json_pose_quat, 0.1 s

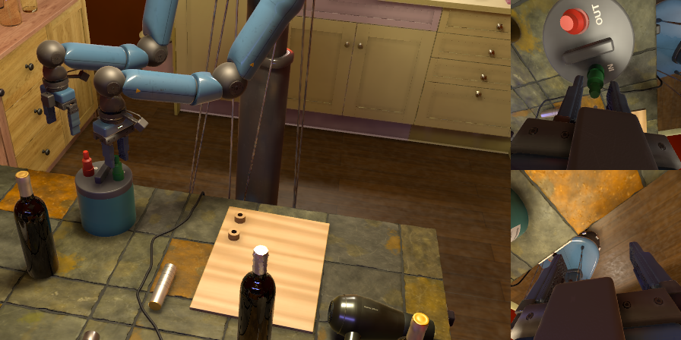R 465 -326 186, 0 0 -100, 0 -100 0, 94. L 523 -42 216, 1 -1 -100, -100 5 -1, 36. Base. Camera 1361 918 1072, -69 -43 -58, -56 82 5
{"right": {"position": [0.465, -0.326, 0.186], "rotation": [0.000, -1.000, 0.001, 0.000], "gripper": 0.094}, "left": {"position": [0.523, -0.042, 0.216], "rotation": [0.001, -0.690, 0.724, -0.006], "gripper": 0.036}, "base": [0.000, 0.000, 0.000]}

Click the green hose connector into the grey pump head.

{"left": {"position": [0.524, -0.042, 0.224]}}
